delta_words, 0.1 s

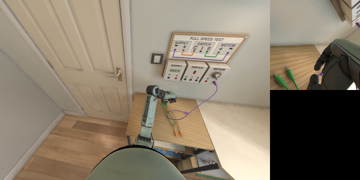R 288 617 474, 28 96 -5, 90 -24 35, 4, tips 23 40 128, 24 73 131, 8 53 89, -14 48 79. Base. Camera 704, 0 70 71, 100 0 0

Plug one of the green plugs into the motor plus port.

R left 19 down 20 away 6 tipaway 9 cw 7 tipleft 10 open 1t500500501i500500500m500500500r500500499 B500500500
